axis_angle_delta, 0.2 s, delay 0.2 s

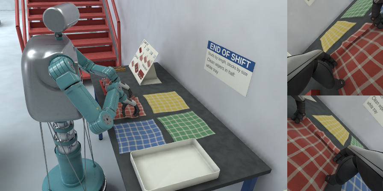R 411 -102 18, -7 0 -100, 100 -2 -7, 51, tips 15 15 124, 21 79 125, 3 82 126. L 426 112 18, -7 0 -100, -100 2 7, 52, tips 15 -14 124, 21 -81 126, 4 -81 126. Base. Camera 105 -1269 834, 28 83 -49, 95 -31 2

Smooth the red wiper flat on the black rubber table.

right position: -1.5 -0.1 -0.3; rotation: -0.03 1.00 -0.09 0.8; gripper: 4.9; thumb: 0.0 0.0 0.0; index: 0.0 0.0 0.0; middle: 0.1 -0.5 0.0
left position: -1.6 0.0 -0.3; rotation: 0.10 0.97 -0.22 0.8; gripper: 5.0; thumb: 0.0 0.0 0.0; index: 0.1 0.2 -0.1; middle: 0.0 0.2 -0.1
base: 0.0 0.0 0.0
